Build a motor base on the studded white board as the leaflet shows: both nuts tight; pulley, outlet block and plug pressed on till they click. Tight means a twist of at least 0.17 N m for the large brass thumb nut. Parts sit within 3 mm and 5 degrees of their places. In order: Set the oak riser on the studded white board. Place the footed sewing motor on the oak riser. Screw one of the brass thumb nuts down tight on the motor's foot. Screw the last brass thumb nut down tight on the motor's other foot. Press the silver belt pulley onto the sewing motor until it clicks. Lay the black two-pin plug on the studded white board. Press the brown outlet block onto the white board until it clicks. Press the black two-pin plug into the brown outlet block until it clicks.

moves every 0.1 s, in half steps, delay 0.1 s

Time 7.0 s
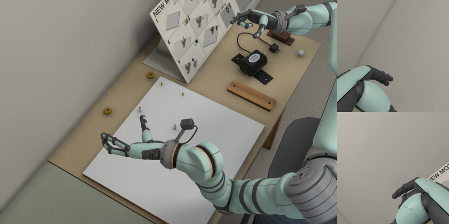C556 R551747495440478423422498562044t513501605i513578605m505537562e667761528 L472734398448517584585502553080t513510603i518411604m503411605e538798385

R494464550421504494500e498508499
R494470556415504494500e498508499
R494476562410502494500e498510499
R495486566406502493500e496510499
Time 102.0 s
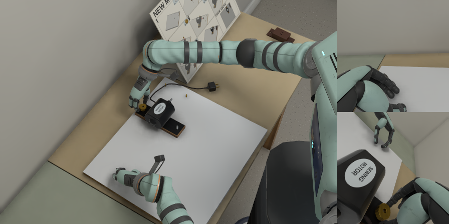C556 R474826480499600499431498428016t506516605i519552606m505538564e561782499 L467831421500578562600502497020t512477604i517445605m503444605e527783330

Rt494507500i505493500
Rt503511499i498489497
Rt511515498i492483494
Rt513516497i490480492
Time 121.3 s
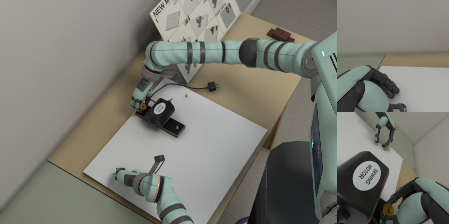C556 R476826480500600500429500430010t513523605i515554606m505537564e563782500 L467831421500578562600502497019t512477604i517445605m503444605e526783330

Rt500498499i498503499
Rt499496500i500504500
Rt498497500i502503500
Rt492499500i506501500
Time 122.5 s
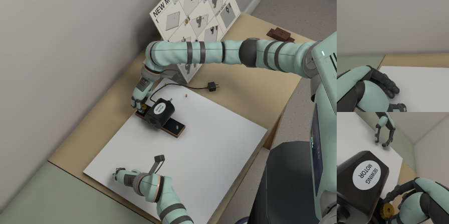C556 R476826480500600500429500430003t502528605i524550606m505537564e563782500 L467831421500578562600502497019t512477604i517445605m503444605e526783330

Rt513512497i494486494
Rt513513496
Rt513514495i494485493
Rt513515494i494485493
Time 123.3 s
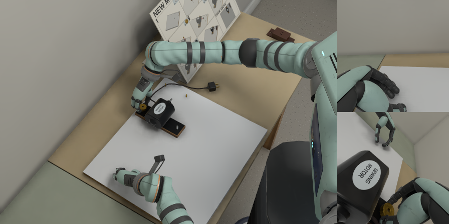C556 R476827480500600500429500430010t512523605i515554606m505537564e563782500 L467831421500578562600502497019t512477604i517445605m503444605e527783330

Rt501496500i498504500
Rt499496499i499504499
Rt495497499i504502499
Rt490501500i509499500
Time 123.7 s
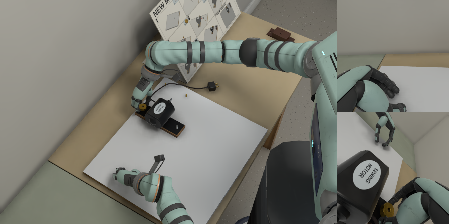C556 R476826480500600500429500430015t512520604i513558605m505537564e563782500 L467831421500578562600502497019t512477604i517445605m503444605e526783330

Rt487505500i513495500
Rt489506500i511494500
Rt497509500i503492499
Rt506513499i495487497
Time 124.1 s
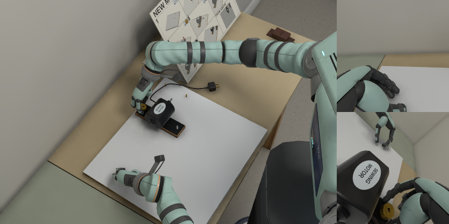C556 R476826480500600500429500430007t499525604i527552605m505537564e563782500 L467831421500578562600502497019t512477604i517445605m503444605e526783330

Rt512517498i491483495
Rt514510499i493487496
Rt514510498
Ri494487494
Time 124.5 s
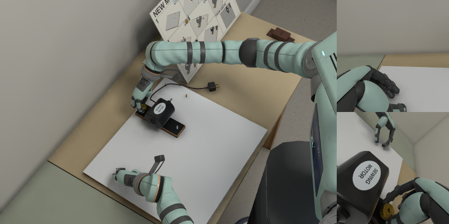C556 R476826480500600500429500430004t503527605i524550606m505537564e563782500 L467831421500578562600502497019t512477604i517445605m503444605e527783330

Rt513512496
Rt512514495i493486493 Lm495480505
Rt512515494
Rt512516494
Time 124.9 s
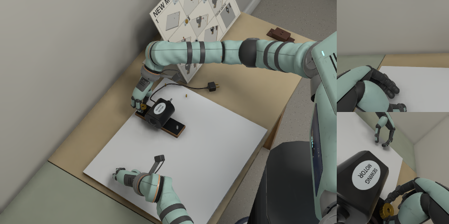C556 R476826480500600500429500430007t506525605i520552606m505537564e563782500 L467831421500578562600502497019t512477604i517445605m503444605e527783330

Ri497483494
Rt509518494
Rt503499500i496501500
Rt501497500i498503500
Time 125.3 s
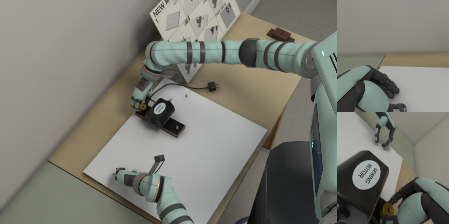C556 R476826480500600500429500430010t513523605i514555606m505537564e563782500 L467831421500578562600502497019t512477604i517445605m503444605e526783330

Rt501495500i499504500 Lm496480505
Rt498497499i502503499
Rt492499500i507500500
R498500499t487503500i511497500
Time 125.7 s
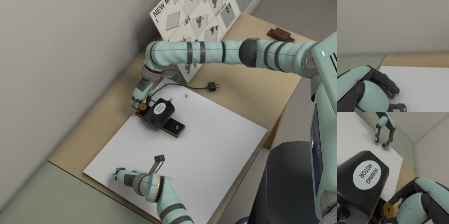C556 R476826480500600500429500430016t512519604i514558605m505537564e563782500 L467831421500578562600502497019t512477604i517445605m503444605e526783330

Rt487506500i512494500
Rt494508499i507493499
Rt503512499i499489498
Rt511515498i493485495
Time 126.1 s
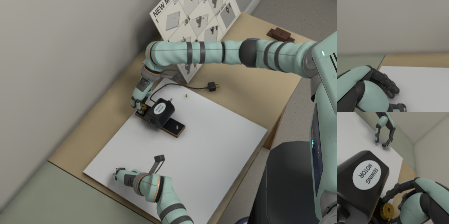C556 R476827480500600500429500430006t499525604i527552605m505537564e563782500 L467831421500578562600502497019t512477604i517445605m503444605e526783330

Rt512516497i491484494
Rt514510499i493487496
Rt514510498
Rt513512497i494486494
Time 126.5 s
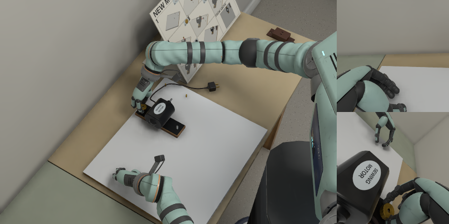C556 R476826480500600500429500430004t503527605i524550606m505537564e563782500 L467831421500578562600502497019t512477604i517445605m503444605e527783330

Rt513513496
Rt512514495i493485493
Rt512516494
Rt511517494i495484493
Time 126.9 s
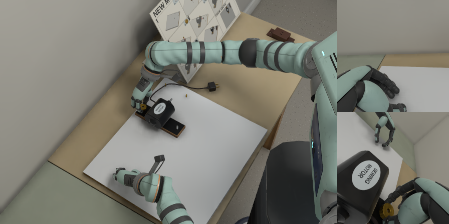C556 R476826480500600500429500430008t507524605i519553606m505537564e563782500 L467831421500578562600502497019t512477604i517445605m503444605e526783330

R500500500t510518494
hold
Rt500498500i499502500
Rt499495500i500505500
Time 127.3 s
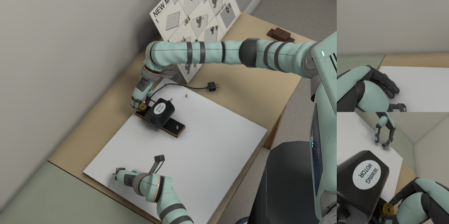C556 R476827480500600500429500430011t514523605i512555606m505537564e563782500 L467831421500578562600502497019t512477604i517445605m503444605e526783330

Rt497495500i501504500
Rt494498500i506502500
Rt489502500i511498500
Rt487506500i513494500
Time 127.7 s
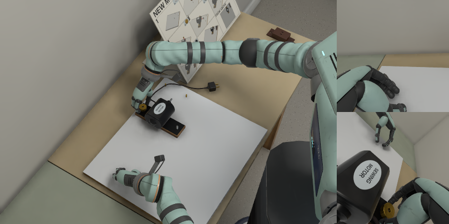C556 R476827480500600500429500430016t509519605i516559606m505537564e563782500 L467831421500578562600502497019t512477604i517445605m503444605e526783330

Rt491507499i509493499
Rt499510499i501491498
Rt508514498i494487496
Rt512516497i491484495
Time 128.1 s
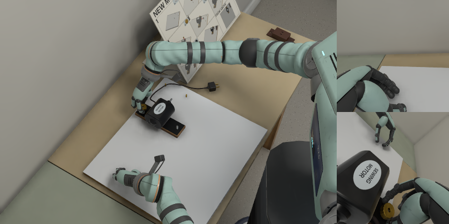C556 R476827480500600500429500430003t501528604i525550605m505537564e563782500 L467831421500578562600502497019t512477604i517445605m503444605e526783330

Rt514510499i493487496
Rt514510498
hold
Rt513513496i494486494
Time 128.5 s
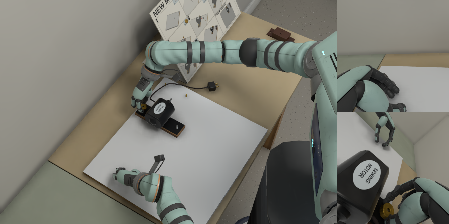C556 R476826480500600500429500430005t504526605i524551606m505537564e563782500 L467831421500578562600502497019t512477604i517445605m503444605e527783330

Rt512514495i493485493
Rt512515494
Rt511517494i495484493
Rt510518494
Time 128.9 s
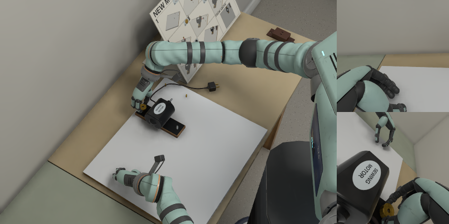C556 R476827480500600500429500430009t510524605i517554606m505537564e563782500 L467831421500578562600502497019t512477604i517445605m503444605e526783330

Ri499483494
Rt501499500i499501500
Rt499496499i499504500
Rt499495500i500504500
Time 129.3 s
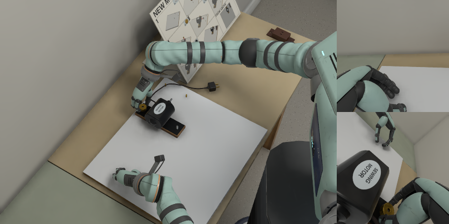C556 R476827480500600500429500430013t513521605i513556606m505537564e563782500 L467831421500578562600502497019t512477604i517445605m503444605e527783330

Rt496497500i503502500
Rt491500500i509500500
Rt486504500i512496500
Rt487507500i511494500
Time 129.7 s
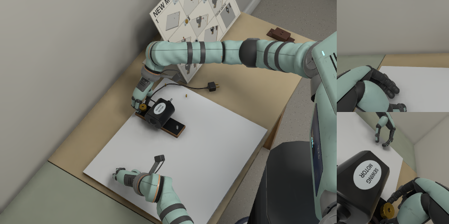C556 R476827480500600500429500430015t504520605i521557606m505537564e563782500 L467831421500578562600502497019t512477604i517445605m503444605e526783330

Rt495509499i505492499
Rt505513499i497488498
Rt512516498i492484495
Rt515510498
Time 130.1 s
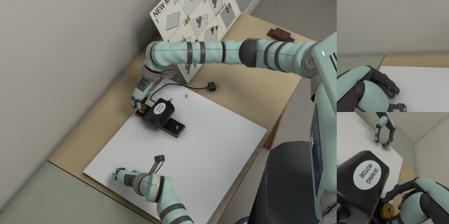C556 R476827480500600500429500430002t500529605i525549606m505537564e563782500 L467831421500578562600502497019t512477604i517445605m503444605e526783330

Ri493487495
Rt514510498
Rt513512497i494486494
Rt513514495i494486493
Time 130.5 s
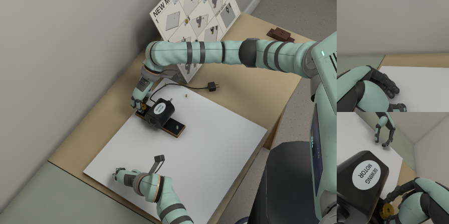C556 R476827480500600500429500430005t504526605i523551606m505537564e563782500 L467831421500578562600502497019t512477604i517445605m503444605e527783330

Ri494485493
Rt512516494i494484493
hold
Rt509518494
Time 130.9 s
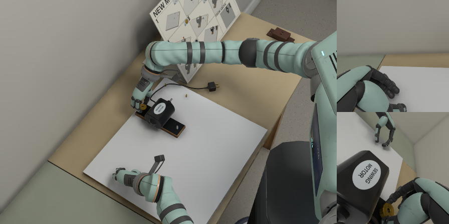C556 R476827480500600500429500430009t510524605i517554606m505537564e563782500 L467831421500578562600502497019t512477604i517445605m503444605e527783330

Rt503500500i497500500
Rt501497500i498503500
Rt501495499i499504499
Rt499497499i501503499
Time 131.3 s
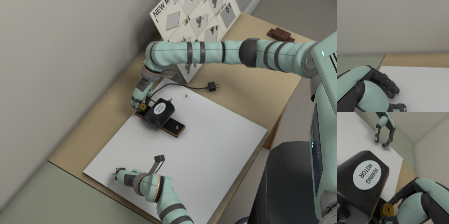C556 R476827480500600500429500430014t513521605i513557606m505537564e563782500 L467831421500578562600502497020t512477604i517445605m503444605e526783330

Rt493499500i506501500
R498500499t488503500i511497500
Rt487506500i512494500
Rt492507500i508493500
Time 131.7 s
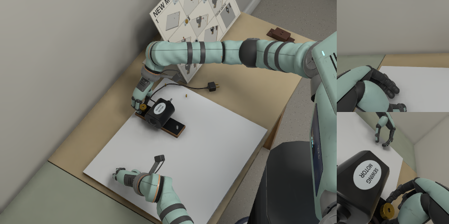C556 R476827480500600500429500430012t502521604i524556605m505537564e563782500 L467831421500578562600502497019t512477604i517445605m503444605e526783330

Rt501510500i500490499
Rt509515498i493486496
Rt513516497i491483494
Rt514511498i493487495
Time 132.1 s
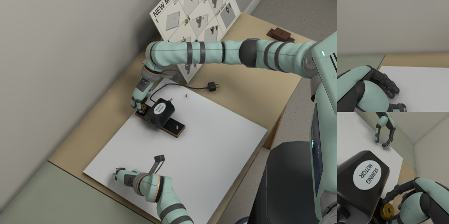C556 R476827480500600500429500430003t501528605i524550606m505537564e563782500 L467831421500578562600502497020t512477604i517445605m503444605e526783330

hold
Rt514512497
Rt513513496i494486494
Rt513514495i493485493
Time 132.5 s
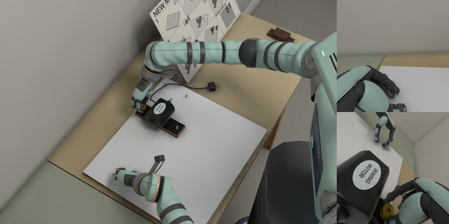C556 R476827480500600500429500430006t504526605i523551606m505537564e563782500 L467831421500578562600502497019t512477604i517445605m503444605e527783330

Rt513515495
Rt512517494i496484493
hold
hold
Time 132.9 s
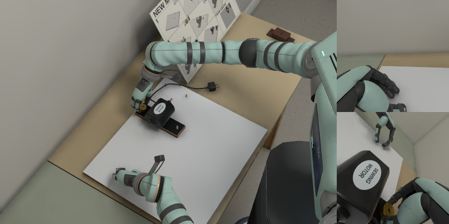C556 R476827480500600500429500430010t511523605i514554606m505537564e563782500 L467831421500578562600502497019t512477604i517445605m503444605e527783330

Rt501499499i498501499
Rt501496500i499504500
Rt500496500i500504500
Rt496498500i504502500
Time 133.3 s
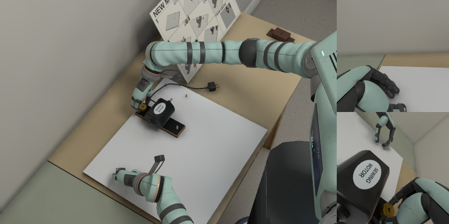C556 R476827480500600500429500430015t512520605i513558606m505537564e563782500 L467831421500578562600502497020t512477604i517445605m503444605e526783330

Rt490501500i509499500
Rt487504500i512495500
Rt489506500i511494500
Rt497509499i503492499
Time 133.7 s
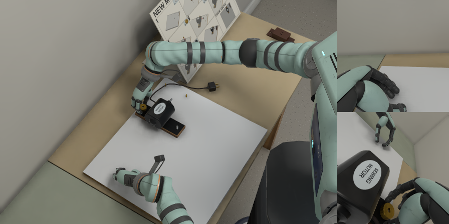C556 R476827480500600500429500430011t499522605i526555606m505537564e563782500 L467831421500578562600502497019t512477604i517445605m503444605e526783330

Rt507514499i496487497
Rt513517497i492483494
Rt514510498i493487495
hold
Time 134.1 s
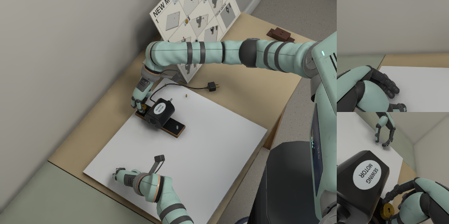C556 R476827480500600500429500430002t502529604i525549605m505537564e563782500 L467831421500578562600502497019t512477604i517445605m503444605e527783330

Rt513510498i492487495
Rt513512496i493487494
Rt513514496
Rt512516495i495485494
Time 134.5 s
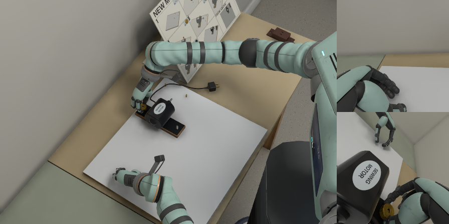C556 R476827480500600500429500430007t506525605i521552606m505537564e563782500 L467831421500578562600502497019t512477604i517445605m503444605e527783330

Rt512517494
hold
Ri498483493
Rt502499499i496501499
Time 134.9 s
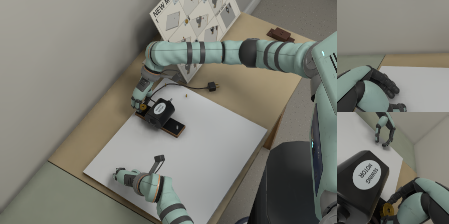C556 R476827480500600500429500430010t512523605i515554606m505537564e563782500 L467831421500578562600502497019t512477604i517445605m503444605e527783330

Rt502497499i498503499
Rt500496500i500504500
Rt498497500i503503500
Rt492499500i508500500
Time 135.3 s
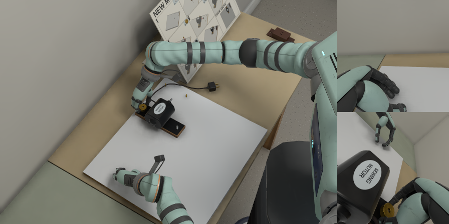C556 R476827480500600500429500430016t513519605i513558605m505537564e563782500 L467831421500578562600502497019t512477604i517445605m503444605e526783330

Rt488503500i512497500
Rt487506500i512494500
Rt493508500i506493500
Rt503512499i498489498
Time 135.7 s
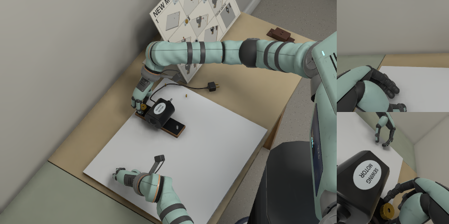C556 R476827480500600500429500430009t499524605i527553606m505537564e563782500 L467831421500578562600502497019t512477604i517445605m503444605e526783330

Rt511516498i492484496
Rt512516497i491484494
Rt514510498i493487495
hold
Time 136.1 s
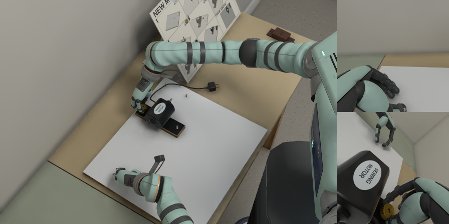C556 R476827480500600500429500430004t502527605i522550606m505537564e563782500 L467831421500578562600502497020t512477604i517445605m503444605e527783330

Rt513512497i495487494 Lm496480505
Rt512514496i494486494
Rt512515495i494485493
Rt512516494
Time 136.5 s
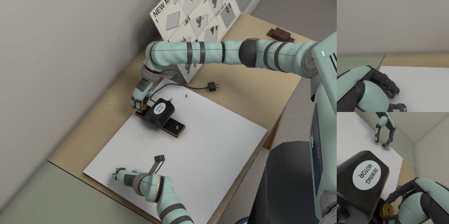C556 R476827480500600500429500430008t507524605i518553606m505537564e563782500 L467831421500578562600502497020t512477604i517445605m503444605e527783330

hold
Rt508518493
Ri500483494
Rt501498500i497502500
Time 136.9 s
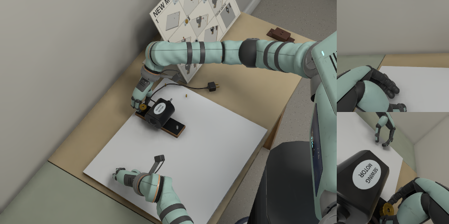C556 R476827480500600500429500430010t513523605i515554606m505537564e563782500 L467831421500578562600502497019t512477604i517445605m503444605e527783330

Rt500495500i498505500
Rt499496500i500504500
Rt494498500i505502500
Rt489502500i510498500
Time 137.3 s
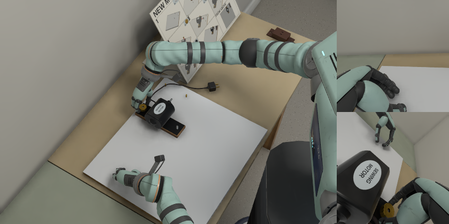C556 R476827480500600500429500430016t512519605i513558606m505537564e563782500 L467831421500578562600502497020t512477604i517445605m503444605e527783330

R498500499t487505500i513495500
Rt491507499i510493499
Rt499510499i502491498
Rt508514499i494486497
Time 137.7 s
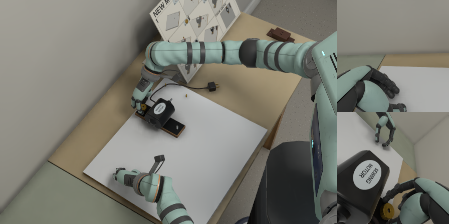C556 R476827480500600500429500430006t499526604i527551605m505537564e563782500 L467831421500578562600502497020t512477604i517445605m503444605e527783330

Rt512516498i491484495
Rt514510499i493487496
Rt514510498
Rt514511497i494487494
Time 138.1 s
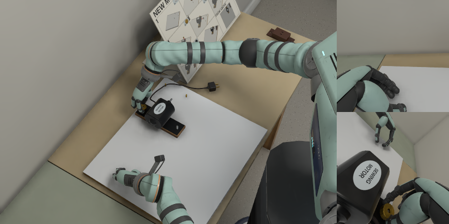C556 R476827480500600500429500430004t503527605i524550606m505537564e563782500 L467831421500578562600502497020t512477604i517445605m503444605e527783330

Rt513513496
Ri493486493
Rt512516495
Rt511517494
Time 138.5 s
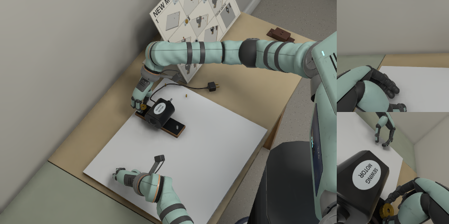C556 R476827480500600500429500430009t508524605i518553606m505537564e563782500 L467831421500578562600502497020t512477604i517445605m503444605e527783330

Ri498484494
Rt508518494
Rt501499500i497501500
Rt500496500i499504500
